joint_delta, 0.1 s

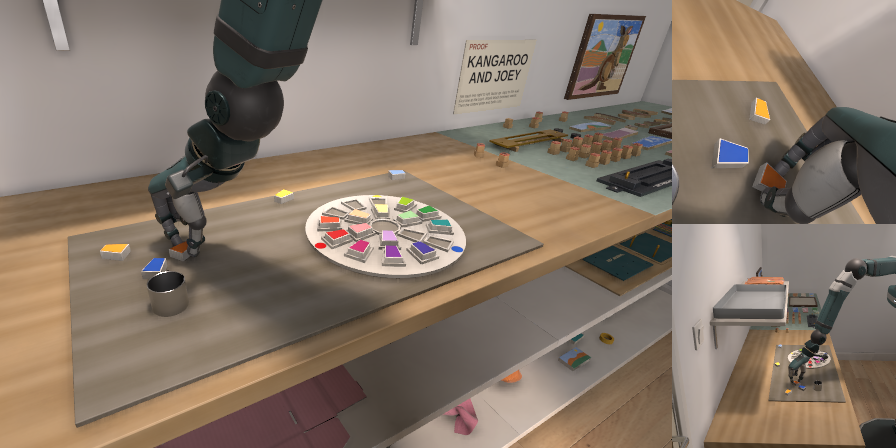R joints -24 81 74 -15 -2, 637 277 23, 4 0 -100, 90 43 3, 7, tips 15 32 124, 16 63 125, 7 44 67. Torso joints 859. Base. Camera 134 352 318, 74 -46 -48, -51 -86 4

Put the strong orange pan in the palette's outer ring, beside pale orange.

R511505520457719493t501504499i501496498m500500500 B500500500
